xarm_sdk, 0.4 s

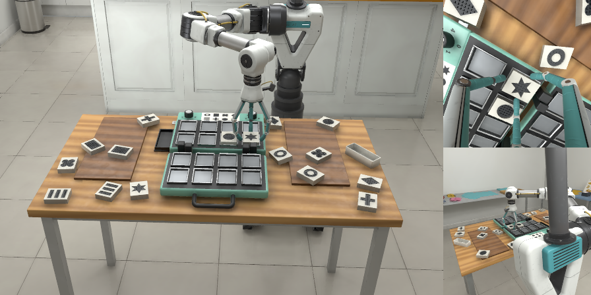R 700 -196 62, 3 1 -100, 100 1 3, 66, tips 0 -36 198, 36 20 199, -36 19 199. Base. Camera 2240 -231 976, -85 -4 -53, -5 100 0
arm.set_servo_cartesian([699.7, -196.3, 61.8, 178.6, -0.4, 90.3])
arm.set_gripper_position(321)
arm.move_thumb(0.0, -36.2, 197.9)
arm.move_index(36.4, 19.7, 199.1)
arm.move_middle(-35.9, 19.1, 199.3)
base.move(0.0, 0.0, 0.0)

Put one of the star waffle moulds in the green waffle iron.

arm.set_servo_cartesian([699.2, -196.1, 66.3, 178.7, -0.4, 90.3])
arm.set_gripper_position(343)
arm.move_thumb(0.0, -40.8, 198.9)
arm.move_index(36.2, 21.2, 199.1)
arm.move_middle(-37.1, 20.5, 199.3)
base.move(0.0, -0.1, 0.0)
